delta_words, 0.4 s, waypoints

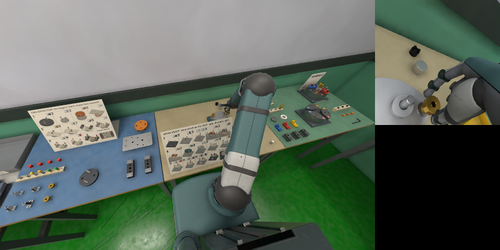R 310 719 679, -1 100 0, 30 0 95, 2, tips 0 34 124, 30 58 125, 7 45 69. Base. Camera 818, 0 80 60, 100 0 0

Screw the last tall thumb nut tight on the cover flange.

R right 0 tipaway 0 close 2t512506499i493493497m500500500 B500500500
